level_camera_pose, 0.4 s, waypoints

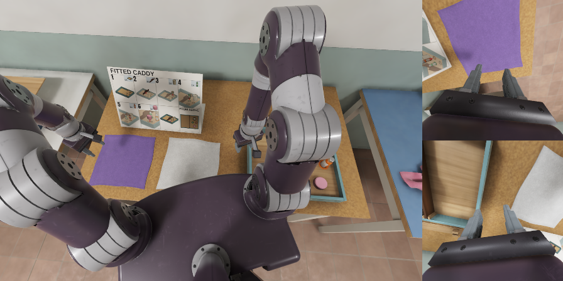R 134 714 324, 1 100 1, -94 1 -35, 47. L -461 707 314, 1 100 0, -45 0 -89, 47. Base. Camera 879, 0 90 44, 100 0 0
R534679331501600501406501465047 L385677329501600500455500411047 B500500500

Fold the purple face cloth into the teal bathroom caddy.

R495678331500600500426500433047 L374677335500600501490501401047
